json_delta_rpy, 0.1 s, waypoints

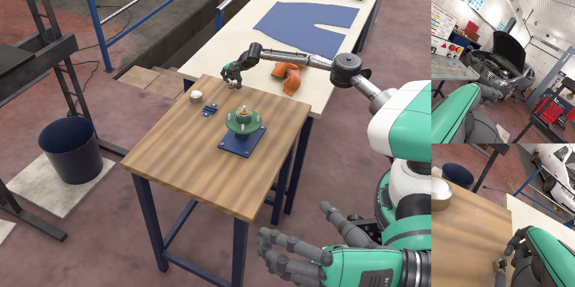R 697 -533 860, 0 0 -100, 83 -55 0, 17, tips 16 24 106, 17 69 106, 6 43 73, -10 41 65, -21 40 59. L 402 382 1322, 73 -64 -25, -68 -71 -16, 96, tips 15 12 123, 21 -106 124, 4 -106 125, -13 -107 122, -28 -104 102. Base. Camera 440 675 1763, 19 -68 -71, -97 -25 -1

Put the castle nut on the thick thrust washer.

{"right": {"position": {"x": 0.5, "y": -1.9, "z": -8.0}, "rotation": {"roll": 0.0, "pitch": -0.4, "yaw": 0.1}, "grip": 0.15, "thumb": {"thumb_x": 0.0, "thumb_y": 1.5, "thumb_z": -0.1}, "index": {"index_x": 0.0, "index_y": -1.0, "index_z": 0.6}, "middle": {"middle_x": 0.0, "middle_y": 0.4, "middle_z": 0.1}, "ring": {"ring_x": -0.1, "ring_y": 0.0, "ring_z": 0.6}, "little": {"little_x": -0.3, "little_y": 0.1, "little_z": 0.6}}, "left": {"position": {"x": 0.1, "y": 0.1, "z": -0.2}, "rotation": {"roll": 0.0, "pitch": 0.1, "yaw": 0.0}}, "base": {"forward": 0.1, "left": -0.5, "turn_left": 0.0}}
